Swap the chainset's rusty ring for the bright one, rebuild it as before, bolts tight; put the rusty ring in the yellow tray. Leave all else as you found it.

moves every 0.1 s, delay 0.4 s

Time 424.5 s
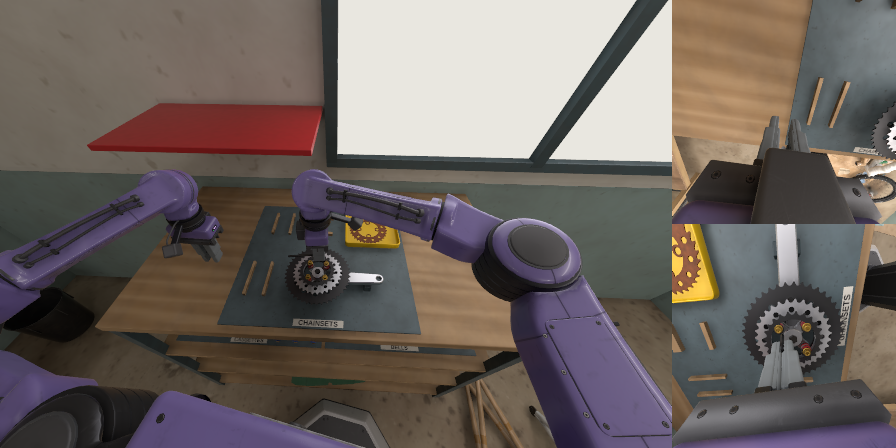C547 R488626335500600500526500404004e560568292 L419626336500600500600500491016e371579268 E513546

R496499490500433500500e501522501
R496501490500432500500e498522501
R496501491500432500500e497523500
R497503492500432500500e498523499
R497504493500433500500e495524499
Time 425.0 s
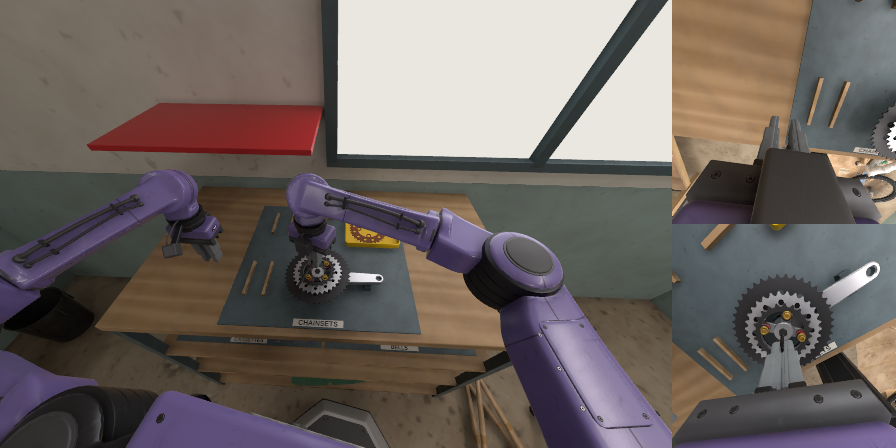C547 R486625330500600500597500475004e561576293 L419626335500600500600500491016e371579268 E513546

R498506494500439500500e495525498
R498508496500448500500e495524497
R499506498500466500500
hold
hold
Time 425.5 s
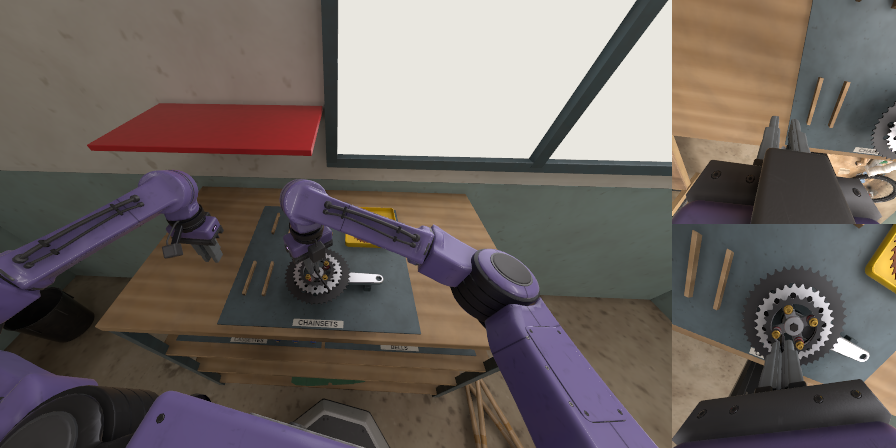C547 R484626326500600500570500572004e559587292 L419626335500600500600500491016e371579268 E513546

hold
hold
hold
hold
R500502499
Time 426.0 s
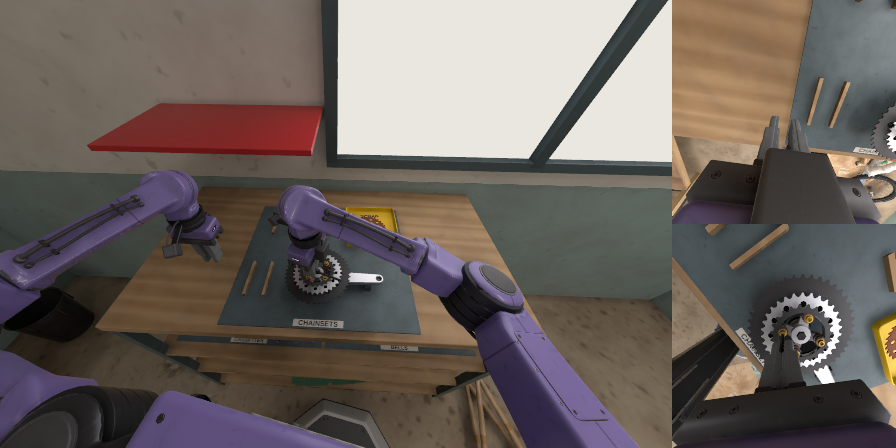C547 R484628326500600500538500593004e558591292 L419626335500600500600500491016e371579268 E513546

R500503499
R501504499
R501504500
R501504500
R500505500
R500505499500505500500
R500504498499512500500
R499502496499531500500e503493501
